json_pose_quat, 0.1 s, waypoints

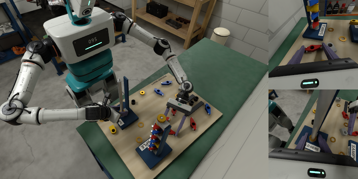R 420 -39 72, -14 65 -74, 98 21 0, 47. L 664 93 32, 27 -77 -57, -94 -33 0, 80. Base. Camera 832 -311 835, -49 43 -76, 66 76 1
{"right": {"position": [0.420, -0.039, 0.072], "rotation": [0.277, -0.588, -0.725, -0.226], "gripper": 0.047}, "left": {"position": [0.664, 0.093, 0.032], "rotation": [0.267, 0.724, -0.511, 0.378], "gripper": 0.080}, "base": [0.000, 0.000, 0.000]}

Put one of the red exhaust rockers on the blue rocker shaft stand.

{"right": {"position": [0.422, -0.060, 0.082], "rotation": [0.278, -0.590, -0.723, -0.226]}, "left": {"position": [0.662, 0.093, 0.058], "rotation": [0.265, 0.724, -0.510, 0.380], "gripper": 0.070}}
